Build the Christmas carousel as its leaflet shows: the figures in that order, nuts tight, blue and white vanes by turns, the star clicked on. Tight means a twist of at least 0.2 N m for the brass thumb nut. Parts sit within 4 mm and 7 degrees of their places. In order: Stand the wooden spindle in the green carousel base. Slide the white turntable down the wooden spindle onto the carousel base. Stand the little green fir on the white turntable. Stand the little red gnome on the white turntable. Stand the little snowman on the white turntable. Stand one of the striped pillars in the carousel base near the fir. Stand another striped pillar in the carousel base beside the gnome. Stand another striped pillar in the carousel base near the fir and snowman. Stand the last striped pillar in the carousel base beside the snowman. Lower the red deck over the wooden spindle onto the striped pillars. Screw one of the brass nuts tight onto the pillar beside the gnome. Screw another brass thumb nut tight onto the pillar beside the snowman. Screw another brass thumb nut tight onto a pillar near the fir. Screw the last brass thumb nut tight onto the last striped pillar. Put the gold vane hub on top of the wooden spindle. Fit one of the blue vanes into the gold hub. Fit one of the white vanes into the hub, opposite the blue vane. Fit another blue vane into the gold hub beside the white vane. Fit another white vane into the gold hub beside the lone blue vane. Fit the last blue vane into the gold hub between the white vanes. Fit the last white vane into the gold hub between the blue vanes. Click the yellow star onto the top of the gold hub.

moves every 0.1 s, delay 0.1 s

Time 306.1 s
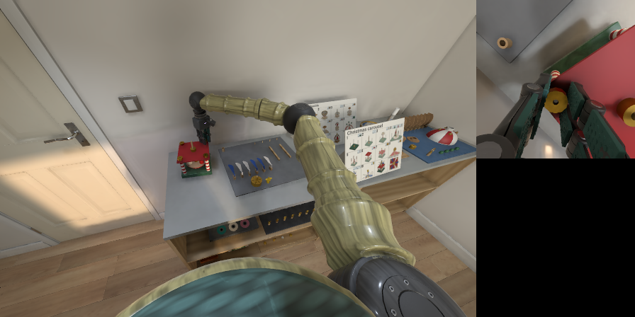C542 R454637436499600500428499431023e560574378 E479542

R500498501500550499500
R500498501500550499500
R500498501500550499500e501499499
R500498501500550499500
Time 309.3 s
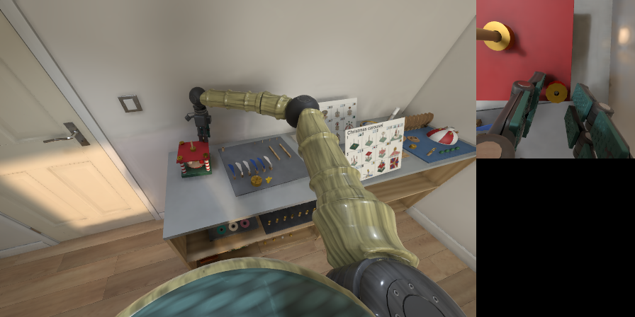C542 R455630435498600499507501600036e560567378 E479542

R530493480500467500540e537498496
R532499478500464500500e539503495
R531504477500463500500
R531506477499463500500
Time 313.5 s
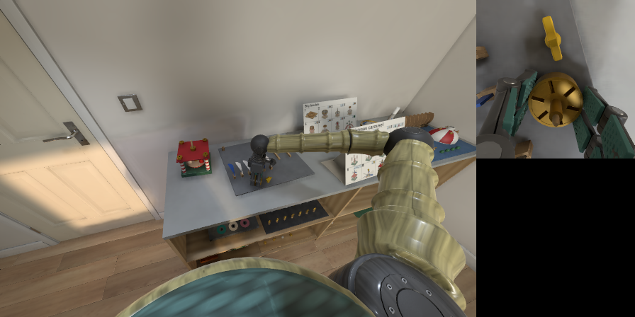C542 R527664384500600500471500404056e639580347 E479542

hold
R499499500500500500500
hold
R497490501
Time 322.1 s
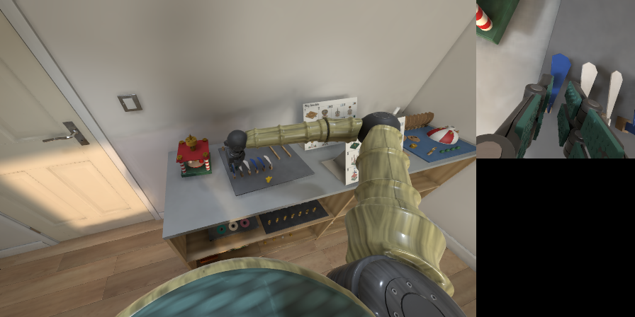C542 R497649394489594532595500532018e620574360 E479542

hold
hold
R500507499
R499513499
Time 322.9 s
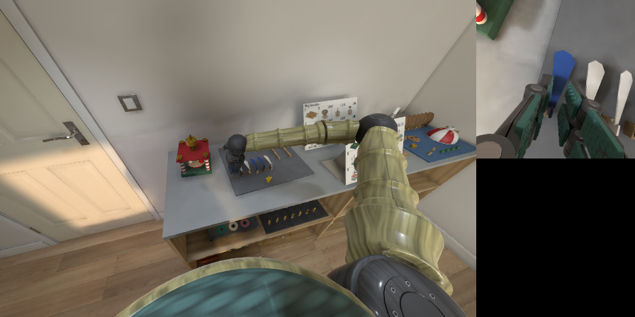C542 R496655394489594532595500532018e619575361 E479542

hold
R500500500500500500482
hold
hold
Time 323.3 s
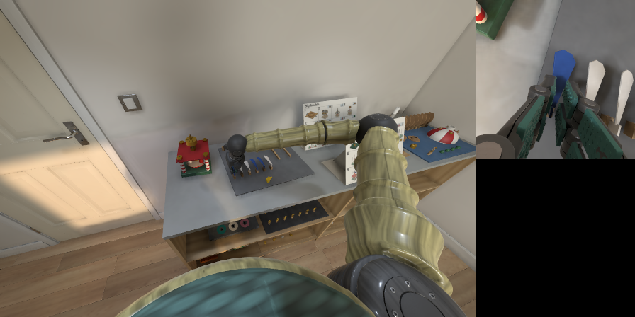C542 R496655394489594532595500532003e619576361 E479542

R499499499
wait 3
R500499500
R500491500
R500479500
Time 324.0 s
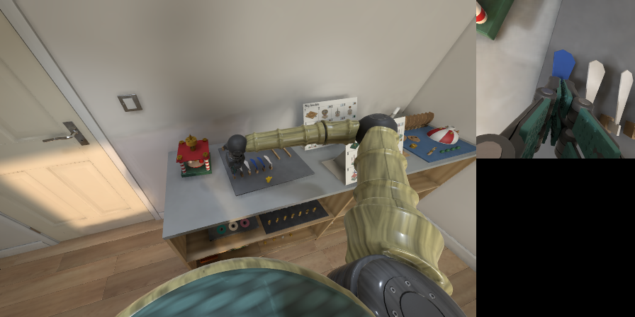C542 R496654394489594532595500532002e619576361 E479542

R499468500e502489498
R498461500500501500500e502487498
R496457502500502500500e497483500
R492452505500503500500e494480502
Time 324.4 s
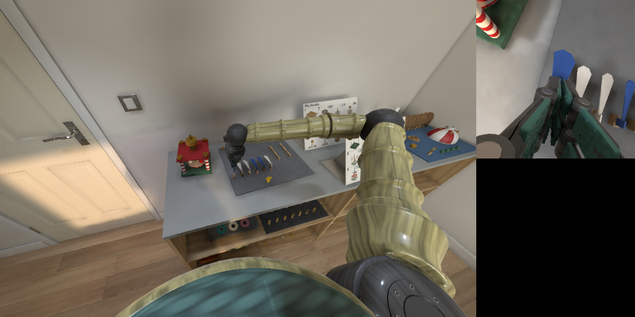C542 R496640394489594533595501531002e620571360 E479542

R486452507500504499500e486478506
R481453511500506499500e479476509
R475457514500509500500e471478512
R469461517500511500500e463480515
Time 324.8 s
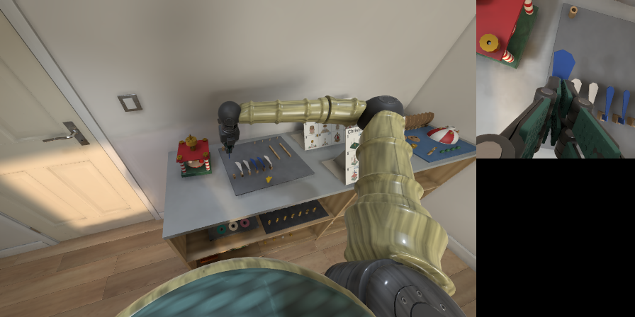C542 R490619398491594533597500524002e615561362 E479542

R464468520501513499500e455481517
R461474522501514500500e451482516
R459479523501515500500e449486515
R458480524501515500500e446487513
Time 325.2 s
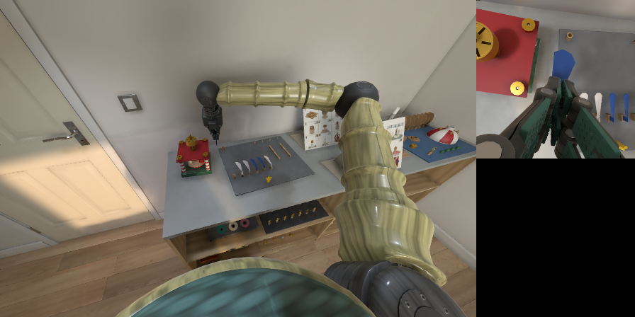C542 R474606407499594534600500504002e596553369 E479542

R457482524501515500500e445489511
R457484524501516500500
R458487524502515500500
R460493523502514500500
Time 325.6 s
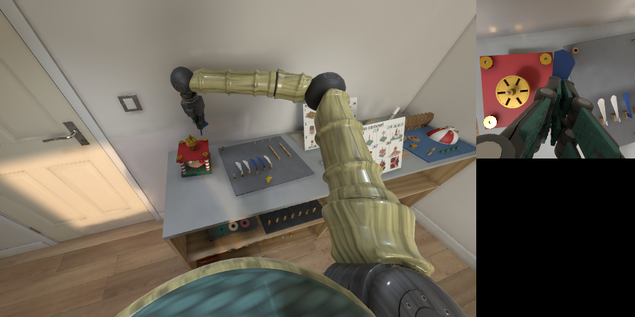C542 R455598418507594533598500480002e572548374 E479542

R469504518501511500500
R483518510501506500500
R494522504
R500518501501501501500
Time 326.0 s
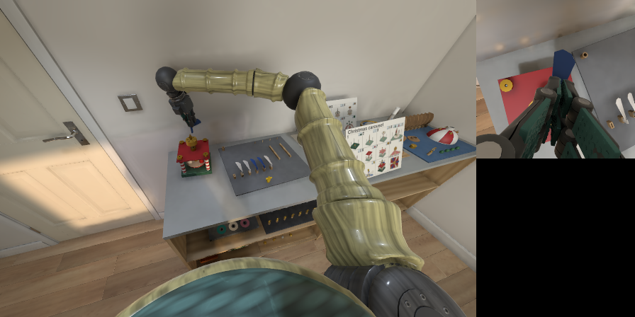C542 R444602424512594532594499467002e554548375 E479542

R500511500
R500505500
hold
hold
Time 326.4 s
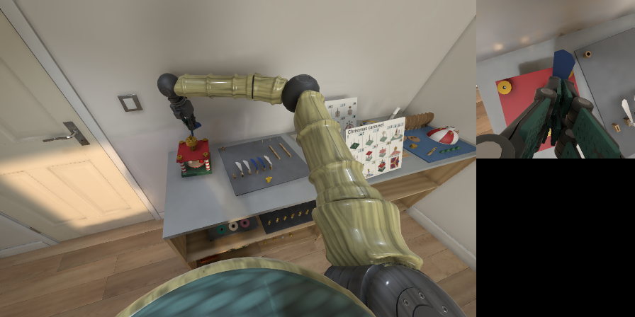C542 R444606424511594533594500466002e554550376 E479542

hold
hold
R499502499
R498504498501500500500
R498504499e500505501
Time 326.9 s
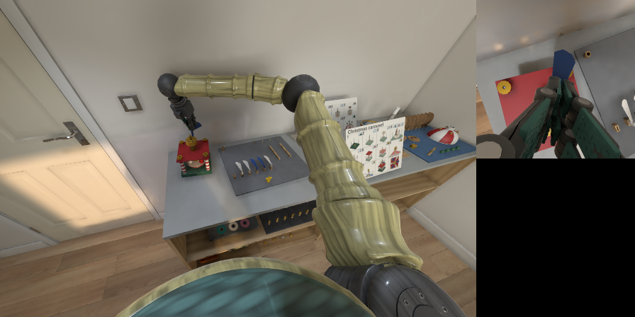C542 R444606424511594532594500466002e554550376 E479542

R499504499
R500504500
R500504500
hold
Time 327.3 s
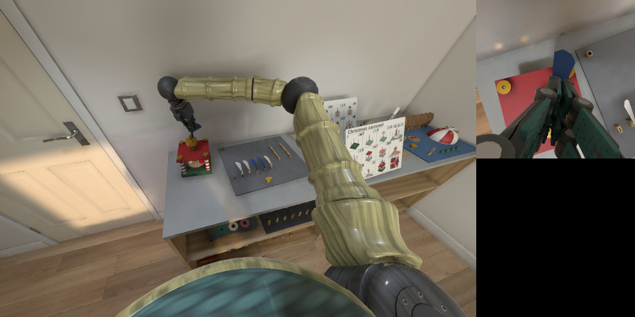C542 R444608424511594533594501466002e554552376 E479542

R500501499
hold
hold
R500504500
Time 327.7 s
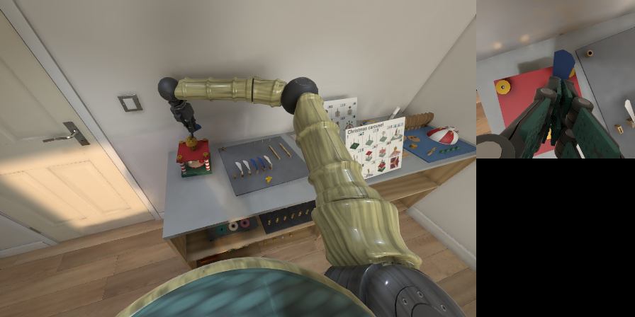C542 R444609424511594533594501466002e554552376 E479542

R499509500500500499500
R499510500
R499507500
hold
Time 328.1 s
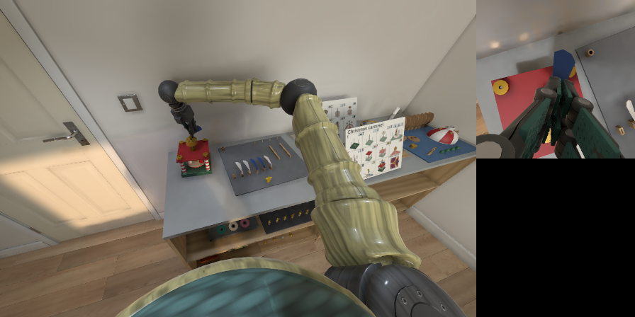C542 R443612424512594533594500466002e553553376 E479542

R500500499
hold
hold
R500499500500500500510
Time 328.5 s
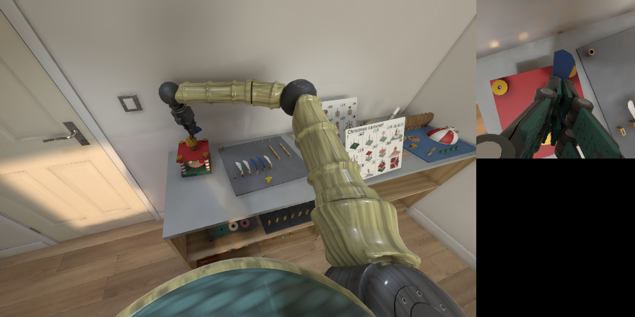C542 R443613424512594533594500466002e553554376 E479542

R500499500500500500503
hold
hold
R500497499
